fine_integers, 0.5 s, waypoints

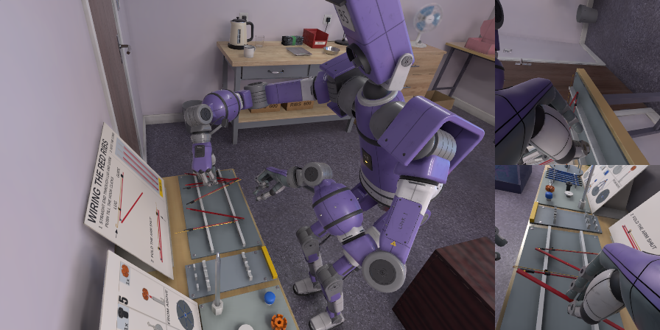R 533 -116 77, -29 0 -96, 39 92 -12, 0, tips 14 38 124, 24 53 126, 6 54 125, -10 42 57. L 402 -29 68, 72 1 -69, -1 100 0, 5, tips 15 -32 124, 16 -61 126, 6 -44 74, -10 -40 66. Base. Camera 671 625 710, -26 -76 -60, -96 28 7
53298,-11609,7717,-5869,-27924,875,21,1441,3840,12407,2360,5288,12557,566,5435,12523,-997,4239,5656,40190,-2850,6753,-47,23352,88,523,1479,-3207,12447,1569,-6092,12580,633,-4367,7380,-980,-4035,6609,0,0,0

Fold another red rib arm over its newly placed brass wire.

53491,-11665,8517,-5659,-26901,1190,0,1585,4864,12085,2216,4680,12333,544,4965,12314,-995,4242,5649,40214,-2872,6734,-27,23329,86,561,1484,-3141,12445,1561,-6123,12583,631,-4361,7325,-979,-4035,6620,8,-15,1
